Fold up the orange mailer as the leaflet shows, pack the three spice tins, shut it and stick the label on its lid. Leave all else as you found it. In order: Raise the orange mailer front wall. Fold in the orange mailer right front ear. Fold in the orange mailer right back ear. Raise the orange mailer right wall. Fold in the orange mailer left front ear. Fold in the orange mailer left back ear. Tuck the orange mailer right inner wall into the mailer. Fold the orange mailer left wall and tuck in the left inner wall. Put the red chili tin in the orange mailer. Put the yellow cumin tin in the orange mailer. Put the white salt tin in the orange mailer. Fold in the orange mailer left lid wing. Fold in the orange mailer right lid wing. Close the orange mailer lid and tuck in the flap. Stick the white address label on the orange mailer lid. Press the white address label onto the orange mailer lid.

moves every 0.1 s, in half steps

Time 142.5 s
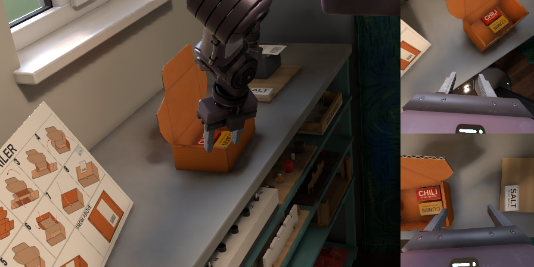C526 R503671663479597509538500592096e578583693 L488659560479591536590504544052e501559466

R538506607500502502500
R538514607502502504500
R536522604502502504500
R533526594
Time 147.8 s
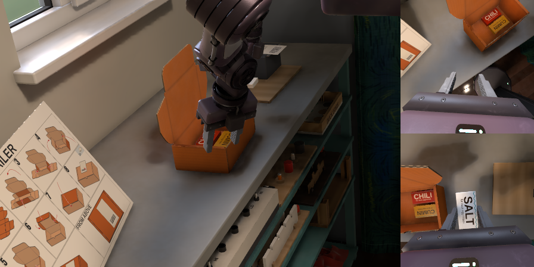C526 R502669663476596510538500592045e581582694 L488659559479591536590504544052e501559466

R462484391500498500500e415524458
R462488391e414524450
R462494391e415522442
R462502391500498500500e419522434
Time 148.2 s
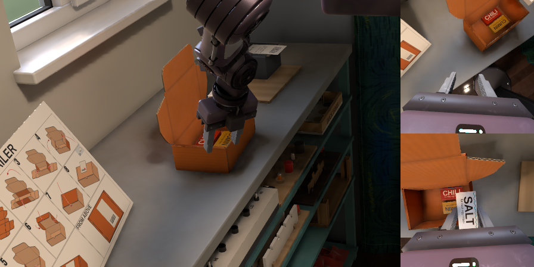C526 R493667639476596510538500593045e562587683 L488659559479591536590504544052e501559466

R464510392e424522428
R466516400e436520425
R472516416e451514434
R481514437
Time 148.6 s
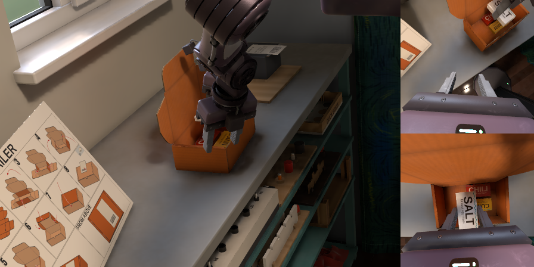C526 R484670616476597510537500593045e547591667 L488659559479591536590504544052e501559466

R489510463
R497504482498498502500
R502500494
R502500502500500500500
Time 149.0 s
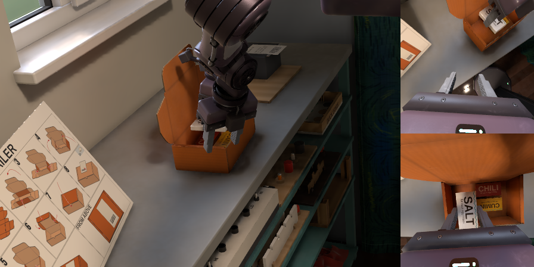C526 R482672611475596509536500593045e545593663 L488659559479591536590504544052e501559466

R502498502
hold
hold
hold
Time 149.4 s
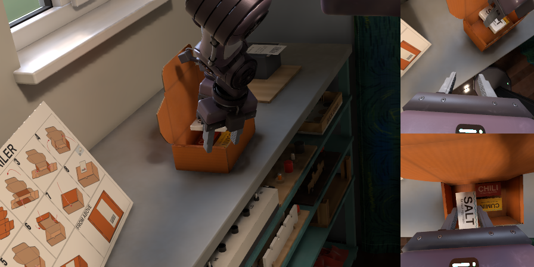C526 R482672611476597509536500593045e545593663 L488659559479591536590503544052e501559466

hold
R504498504
hold
R504498502
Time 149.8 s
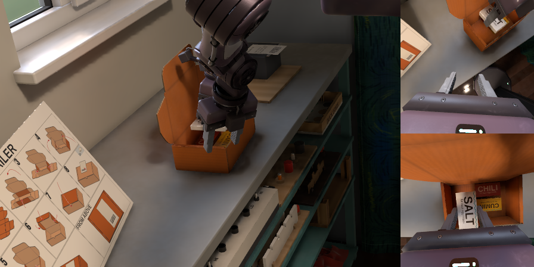C526 R482671611476597509536500593045e545592663 L488659559479591536590504544052e501559466

hold
hold
R498524494
R493550486
R493558488
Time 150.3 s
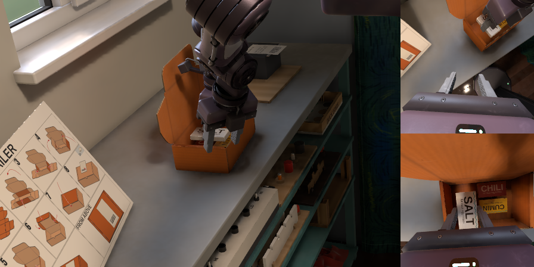C526 R481679609476597510536500593045e545594660 L488659559479591536590504544052e501559466

R496552496
R498544500
R498534500
R500528498
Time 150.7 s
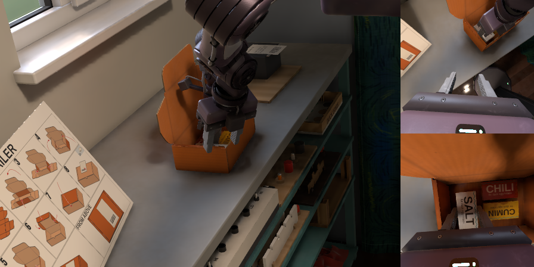C526 R480689609476597510536500593045e545597657 L488659559479591536590504544052e501559466

R500522500e493500488
R500516500
R500512500
R504508500
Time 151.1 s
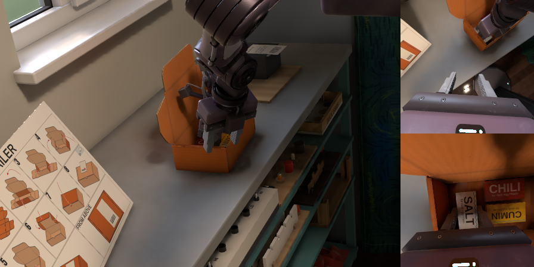C526 R479693609476597509536500593045e544598655 L488659559479591536590503544052e501559466

hold
hold
R502500502500500500510 L473504520510502503460
R502498502500500500507 L443508540521502508460
R502498502 L426512552525502510460
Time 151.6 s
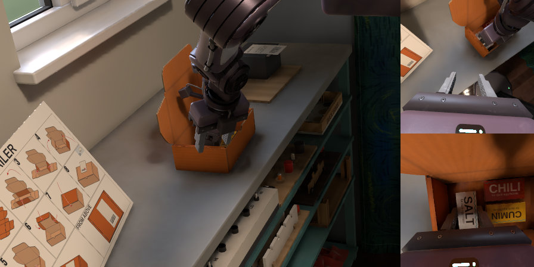C526 R479693609476597510536500593045e544598655 L482660564476587543590503544047e500561467

L416512561529502512460
R504494502 L411510563531504514467
R504486502 L413510563531504514500
R508456501 L418508558531502514500
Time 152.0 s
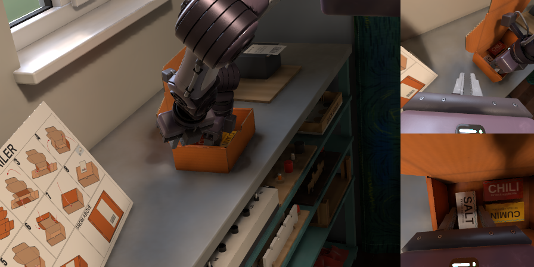C526 R479691609476597509536500593052e545598656 L462664577471573562591501542010e496570472

R512424503500498500500 L426508552529502512500
R517408513500490502500e501470540 L439506543523502510500
R520410525498476504500 L456502531517502507500
R521444543498456504500 L479500518508500503500
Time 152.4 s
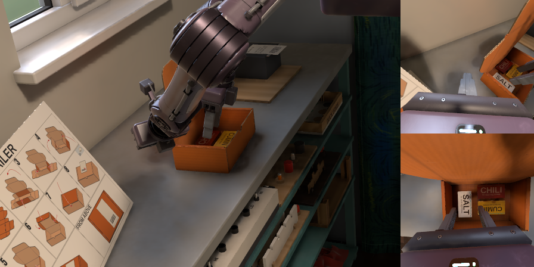C526 R483672613472596505523502597052e549590670 L447665587467558575592500540000e492579479

R522482556498438506500 L496498506
R525498560496430506500
R524500558497430508500
R523500558495430508500
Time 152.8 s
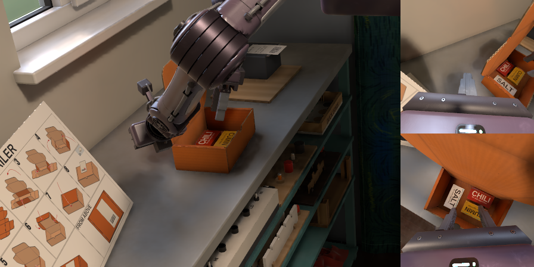C526 R487671624469595490477503597052e560585683 L447665588467558575591500540000e492579479

R522500556495430508500e546462547
R524500558497430508500
R527502560497430508500
R526506558497432508500
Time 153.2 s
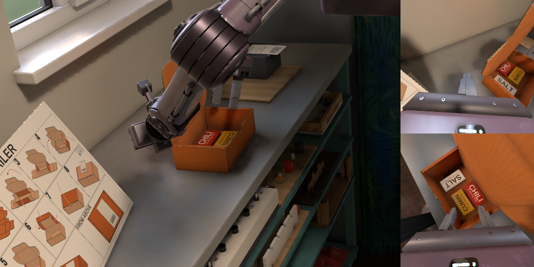C526 R492672637474592471430503572052e569577692 L447665587467558575591500541000e493579479

R524506552497438508500
R519506543498450506500
R516504531498464504500
R511502515500480502500
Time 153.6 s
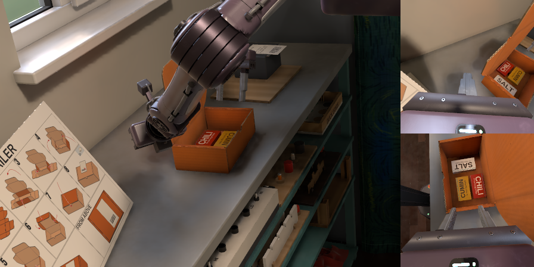C526 R496673647483590461408500539052e571574694 L447665588467558575591500541000e493579479

R506500506
R502500502500498500500
hold
hold
